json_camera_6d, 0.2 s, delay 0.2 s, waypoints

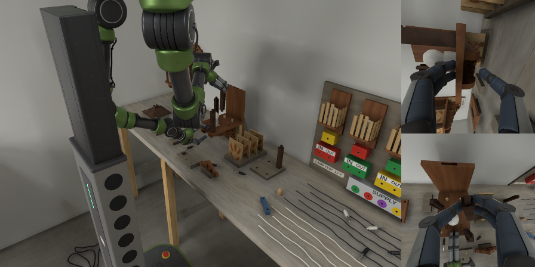R 110 -225 1515, 64 49 60, 58 20 -79, 13, tips 0 -15 144, 12 14 146, -12 16 146. L 22 -6 1614, 80 -18 57, -9 90 42, 40, tips 0 29 146, 12 -28 147, -12 -28 146. Base. Camera 1711, -3 -87 -50
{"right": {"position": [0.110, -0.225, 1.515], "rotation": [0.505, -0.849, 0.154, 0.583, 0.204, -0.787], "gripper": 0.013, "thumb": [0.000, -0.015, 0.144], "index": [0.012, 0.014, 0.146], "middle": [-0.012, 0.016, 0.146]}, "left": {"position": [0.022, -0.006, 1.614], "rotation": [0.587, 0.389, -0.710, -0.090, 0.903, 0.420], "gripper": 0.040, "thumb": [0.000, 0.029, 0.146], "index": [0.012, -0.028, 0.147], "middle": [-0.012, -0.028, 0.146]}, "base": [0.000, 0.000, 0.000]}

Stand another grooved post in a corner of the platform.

{"right": {"position": [0.001, -0.194, 1.568], "rotation": [0.483, -0.875, -0.042, 0.502, 0.316, -0.805], "gripper": 0.000, "thumb": [0.000, 0.011, 0.130], "index": [0.012, -0.011, 0.134], "middle": [-0.012, -0.008, 0.134]}, "left": {"position": [0.020, 0.001, 1.618], "rotation": [0.582, 0.394, -0.712, -0.120, 0.907, 0.404], "gripper": 0.025, "thumb": [0.000, 0.029, 0.146], "index": [0.012, -0.011, 0.143], "middle": [-0.012, -0.012, 0.142]}, "base": [0.000, 0.000, 0.000]}
